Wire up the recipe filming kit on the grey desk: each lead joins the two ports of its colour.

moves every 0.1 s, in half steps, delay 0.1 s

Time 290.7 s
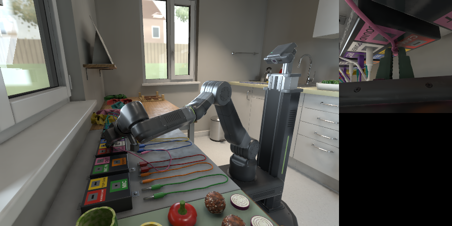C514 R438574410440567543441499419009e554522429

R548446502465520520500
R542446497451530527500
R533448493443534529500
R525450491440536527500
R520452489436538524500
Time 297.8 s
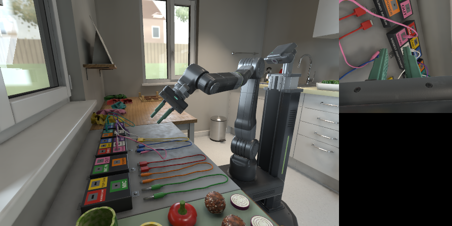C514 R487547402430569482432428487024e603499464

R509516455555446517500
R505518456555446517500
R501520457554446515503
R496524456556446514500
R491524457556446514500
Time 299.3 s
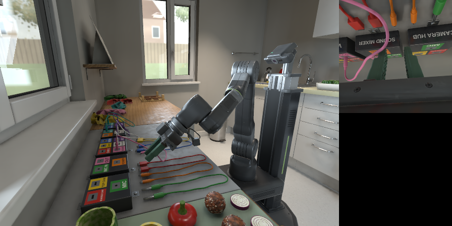C514 R482571376428567484521500402027e588504444

hold
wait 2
R498506500
R496516499500498500494
R492532500
R489546498
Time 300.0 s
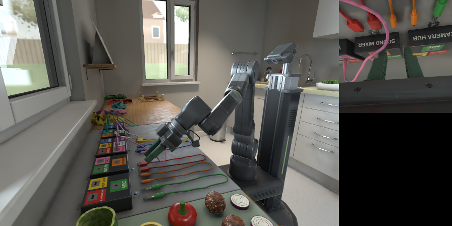C514 R481573375428567484522500402027e586504443

R492556500
R496552501
R500540500
R500524500500500502500
R500510502
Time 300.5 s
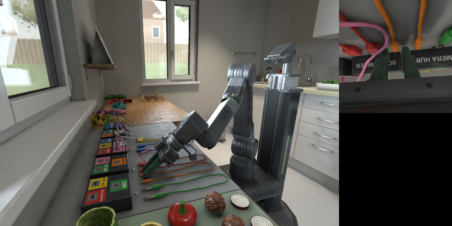C514 R479586375428567484522500402021e582506439

R502502502500500500479
hold
hold
hold
hold
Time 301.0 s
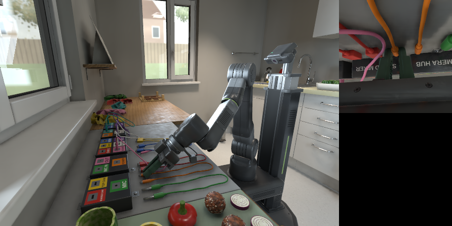C514 R479587375427567484522500402009e582506439

hold
R500488502
R498472502
R497448505496504499500
R495430507489510496500
R490422512474524493500
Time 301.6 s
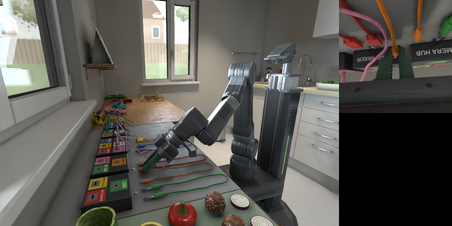C514 R479579376428567484520498402009e583505441

R485424518459536491500
R484436520450544488500
R482450520448550487500
R481460518448552485500
R483466518446552485500
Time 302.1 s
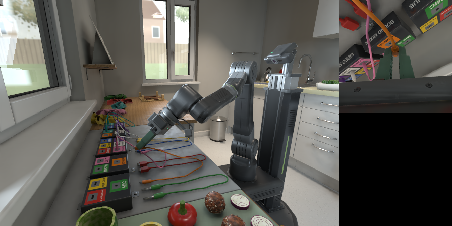C514 R474562380429569483476454414009e586504446

R483470518444554486500
R481474516443554484500
R481480514445554483500
R483484514445554483500
R483488514445556483500
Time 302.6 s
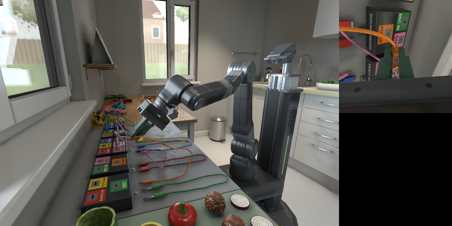C514 R469556384431570482436430470009e584504446

R483490514445556483500
R482492512445556483500
R482494512445558483500
R482500510445558483500
R479502509445558483500
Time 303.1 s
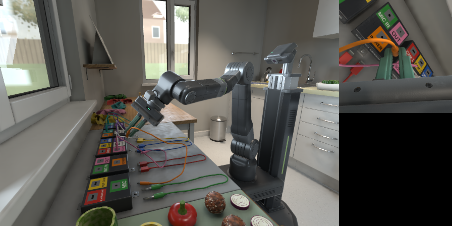C514 R464554387433572482427442536009e582505446

R479506507447558483500
R480512502447558483500
R479522496449556482500
R477532491451554484500
R480544482463542488500
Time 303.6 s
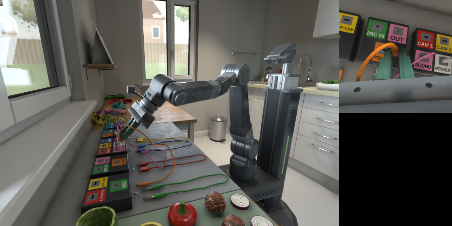C514 R457560387436574481460488591009e575507442

R484548475476526493500
R491540475489512496500
R496526482
R500510492
hold
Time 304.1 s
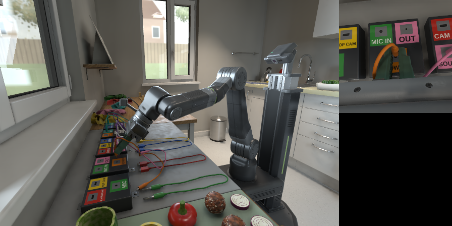C514 R454569381436575481471500596009e571510438

R500498502
hold
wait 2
R502500502
R502504502
R502508500
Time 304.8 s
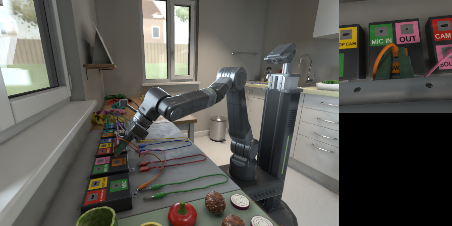C514 R454569381436574481471500596009e570510438

R502510500
R502510502
R502508502
R502508502
R502508502
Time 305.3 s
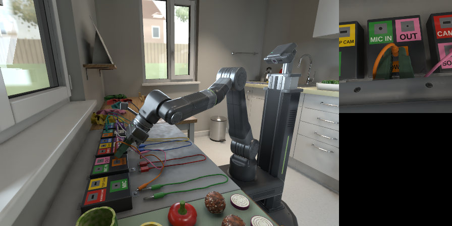C514 R455572381436574481471500596009e570510437

R500510502
R500510502
R500512502
R500516502
R500518500
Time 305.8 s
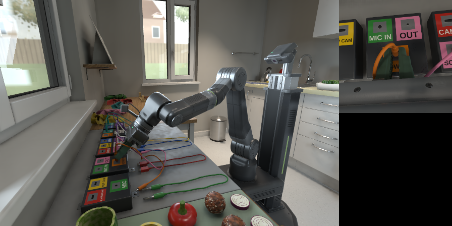C514 R455574381435574481471500596009e570510437

R500520500
R500522500
R500524500
R500518502
R500520502
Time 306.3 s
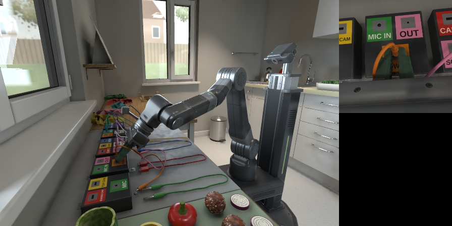C514 R455575381435573481471500596009e570511437

R500522502
hold
hold
R500510502502500498500
R500502502500500500512
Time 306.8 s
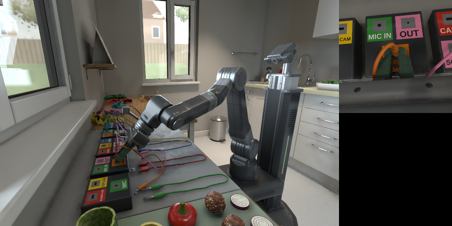C514 R455575381434573480471500596009e570510437

R500498502
hold
hold
R504496501
R513490503
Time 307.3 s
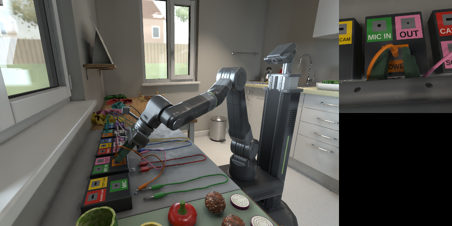C514 R454575381434573480471500596021e570510438

R524482509
R545466521
R565454533
R581440550496502501500
R583436562491508498500
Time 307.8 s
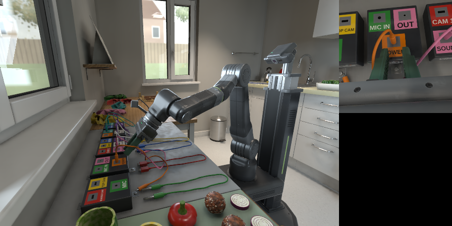C514 R466567386434572480471500596021e583504447

R564438549473524489500
R539446526453538484500
R522454507442548480500
R516458497440550478500
R510464490440550476500
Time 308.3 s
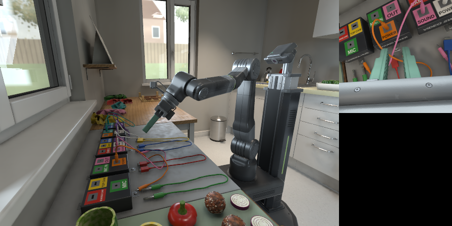C514 R478554395436572474498532595021e594500457

R509470484441550474503
R507474478441550472500
R506480472441550472500
R505486468442548470500
R504492464444548467500
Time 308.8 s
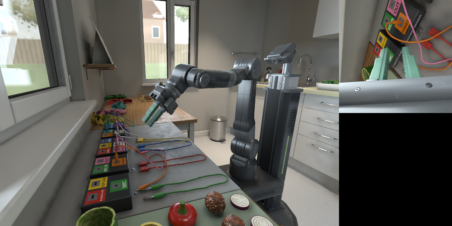C514 R481546389439570463552571548024e595500458

R502498461443548465500
R503504456445548463500
R502508454447546462500
R502514452449544462503
R501524451450544460500
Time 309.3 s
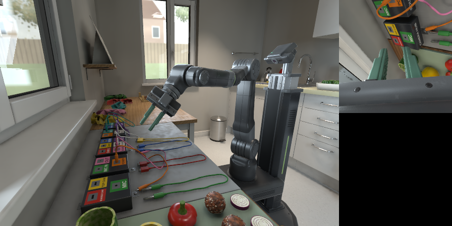C514 R481546379444569454581558488024e592501455

R501534451452544459500
R500550451455540461500
R500562453461536463500
R500572463474524475500
R501572475485512487500
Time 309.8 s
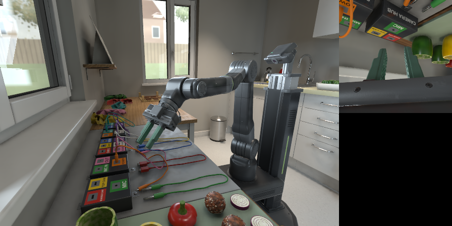C514 R481559364450568445579508439027e585504447

R502558489
R502538498498502498500
R502516500
hold
R500498502
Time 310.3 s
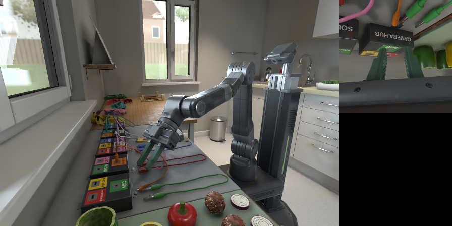C514 R481571361451567444576502435027e583505444

hold
hold
hold
R502490502502496502500
R502480502508492507500
R500474502514480517500
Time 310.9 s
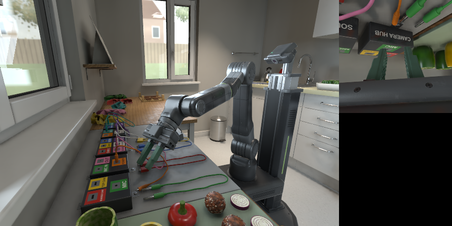C514 R481569361451567444578505438027e583504445

R500476502524468527500
R500478502535456537500
R502478500541448546500
R502482500543444548500
R502486502545442547500
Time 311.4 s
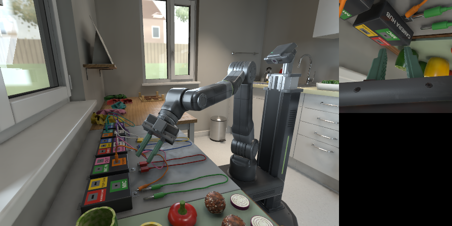C514 R481564361450567445586544476027e584504445

R502488502545442547500
R502488500546442549500
R502490500546442549500
R500492502545442547500
R500492502545442547500
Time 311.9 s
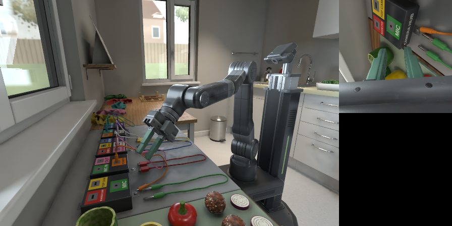C514 R481561361449567447552574543027e585504445

R500492502545442547500
R502494502547444547500
R502494502547444547500
R502494500547442547500
R500496500547442547500
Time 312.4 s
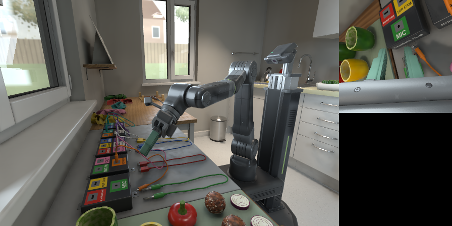C514 R481560361447567448479549584027e586504446

R500498502549442547500
R500498502549444545500
R502496502549444545500
R502498500549442545500
R502498500549442545500
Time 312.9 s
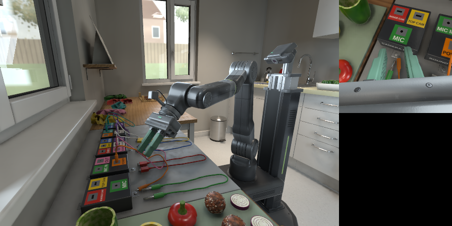C514 R481560361446567449426491567027e586504445

R500500502549442545500
R502500502549442545500
R502500502549442545500
R502500500549442545500
R500502502551444544500
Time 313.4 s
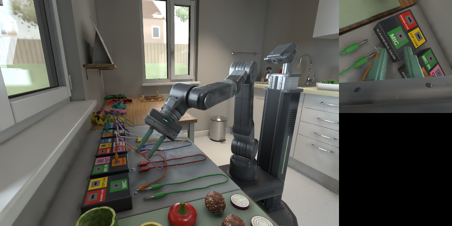C514 R482560361445567450421439506027e586504445

R500504502551444544500
R502504502551442544500
R500504502550442542500
R500504502550442542500
R500506500550442542500
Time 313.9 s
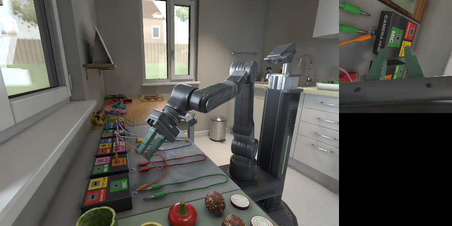C514 R481562361443567452465428440027e586504445

R502506500550442542500
R502508502550444542500
R502510502552444542500
R502514502552442542500
R500518502550444540500
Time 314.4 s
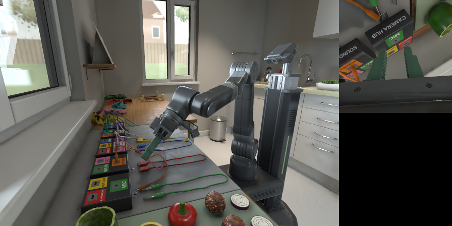C514 R482565360442567454530465411027e586504444

R500520502542452534500
R502522500535462527500
R502520500522474518500
R502518502512486510500
R501510504
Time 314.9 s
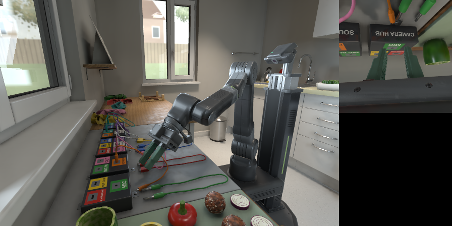C514 R482570360442567454561499421027e585505443

hold
hold
R503504505500500500500
R506512511500500500497
R510528516
R513542520
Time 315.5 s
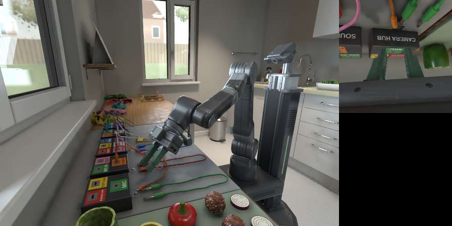C514 R483573362441567454561500421027e585504443

R512552518
R507552513
R504540507
R503524503
hold
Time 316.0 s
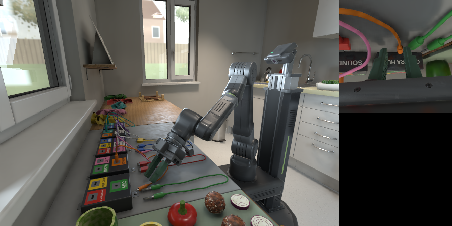C514 R484585365442567454561500421024e584505442

R500502500
R502498500
R503498497
R507498494
R508498492
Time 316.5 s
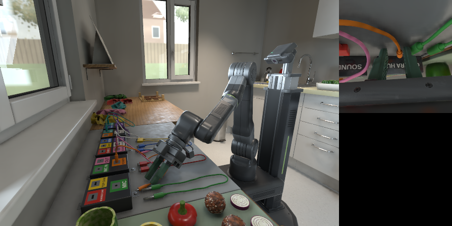C514 R485586364442567454561500421024e584505441

R507498492
R505500495
R503500497
R502498500
R500494502
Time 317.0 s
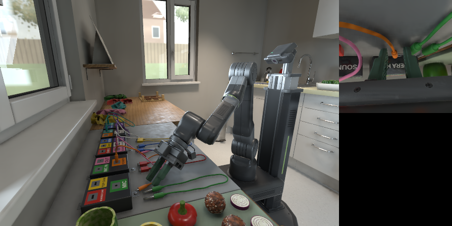C514 R486586363442567454561500421024e584505441

R498486502
R496476501
R492468500
R487466495
R481468490
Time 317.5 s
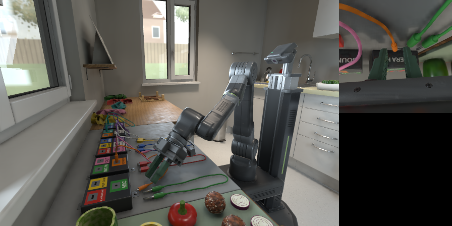C514 R485581362442567454561500421024e584505442

R486478491
R490488494
R495494497
hold
hold
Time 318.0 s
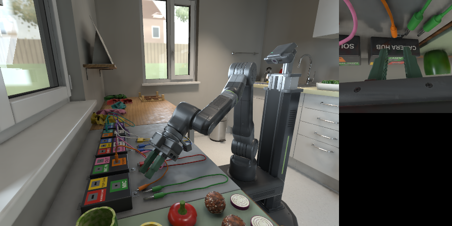C514 R482577360442567455561500421024e583505441

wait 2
R500502500
R496508499500500500496
R493520497
R491528498498502502500
R494534499
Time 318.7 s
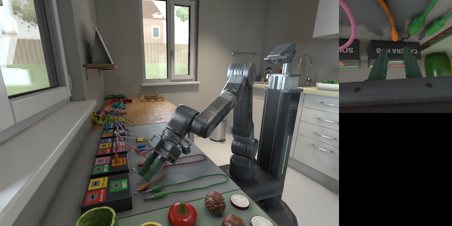C514 R480580360441567455561500421024e582506439

R496532499
R498524500
R500514502
hold
R500500502500500500480
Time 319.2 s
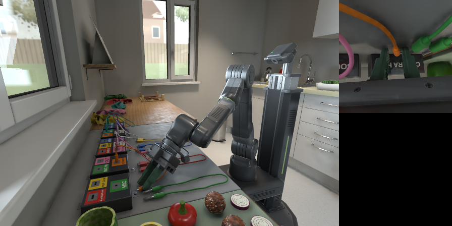C514 R479587359440566455561500421020e579508437

hold
hold
hold
hold
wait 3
R505488503
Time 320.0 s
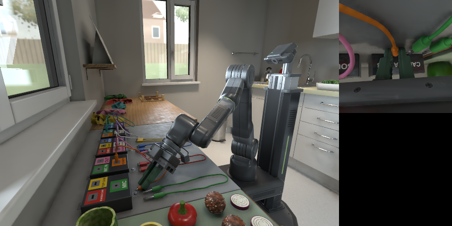C514 R479587359440566455561500420009e579508437

R511474506
R525450511495504497500
R537434519490512494500
R543428529480526484500
R542432540472540475500
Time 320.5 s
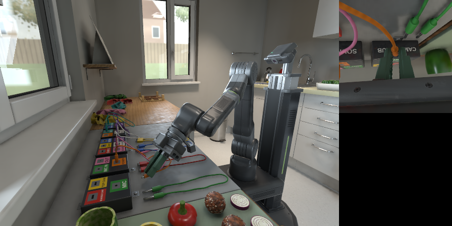C514 R485576362440566455555494417010e585505442

R532438552465548473500
R521446559463550471500
R511452567463550471500
R502458575463550473500
R496464585466548475500
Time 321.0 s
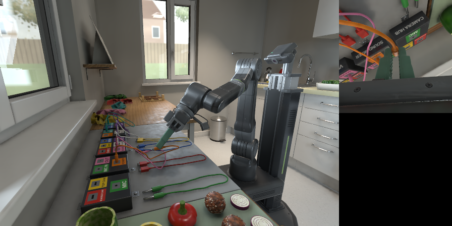C514 R491560380439568460503452412010e598500458

R487468591468544476500
R482472594469544478500
R478476597469544480500
R474478598469542482500
R468480597471540482500
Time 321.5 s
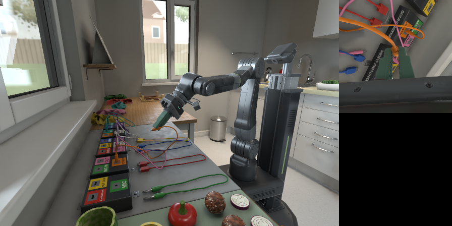C514 R486553405437569464460432439010e605499466

R464482596471542480500
R459482595469542482500
R454484590469542482500
R449486585469544482500
R443486578468546483500
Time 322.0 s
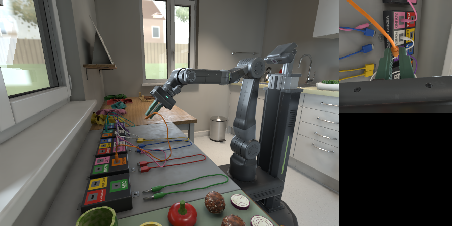C514 R474549430437571469431430481010e602499466

R438486571468546483500
R429488560465548481500
R424492547463550481500
R419494534464550483500
R415496525464550483500
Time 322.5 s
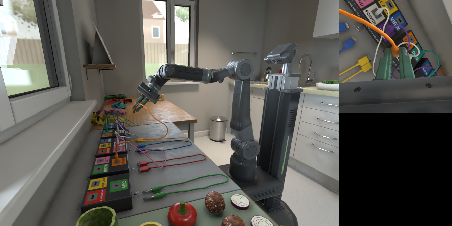C514 R454546445437573473424447537010e584502464

R414500517464550483500
R414506511464550485500
R417514504462552486500
R420526501462552486500
R428542497462552486500
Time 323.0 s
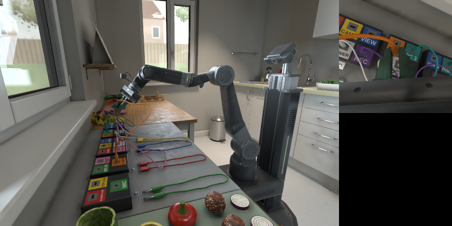C514 R431549447437574478447479582010e561510460

R438558495466548487500
R456568495476534493500
R474572495485520497500
R491556498
R500536498498502500500
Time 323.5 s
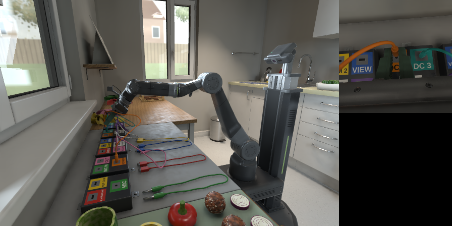C514 R420567446436575481471500596010e550516458

R502514500
hold
hold
hold
hold
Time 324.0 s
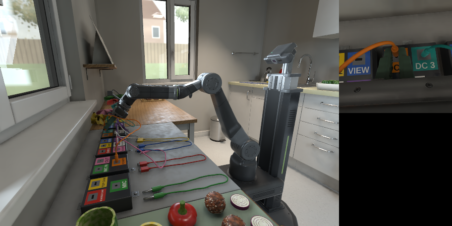C514 R420569446436575481471500596010e550516458

R502500502
R502504502
R502506500
R502508500
R502508500
R502508500
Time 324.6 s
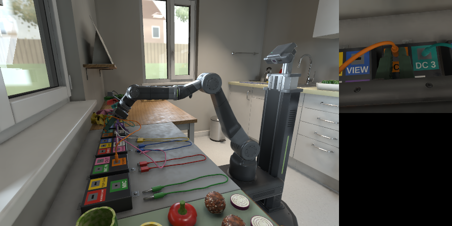C514 R420571446436575481471500596010e550516458

R502508500500500498500
R502510500
R502510502
R502510502
R502512502
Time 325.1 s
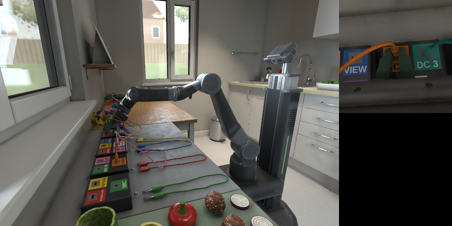C514 R420573446437575481471500596010e550516458

R502514502
R502518502
R502520502
R502522500
R502524500
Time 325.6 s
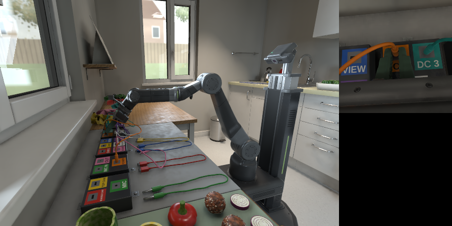C514 R420574446435574480471500596010e550516458

R502526502501500496500
R502522502
R502522502
hold
hold
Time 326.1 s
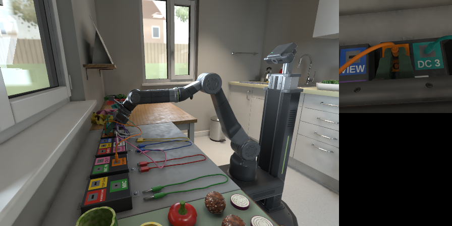C514 R420575446435573481471500596010e550516458

hold
R502512502502500498500
R502502502500500500511
R502500502
hold
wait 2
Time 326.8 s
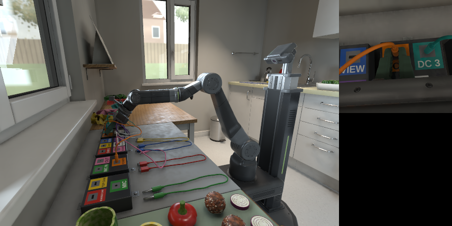C514 R420575446435573481471500596019e550516458

hold
R502498502
R509488502
R520476506
R539456512
R559436516500500500500
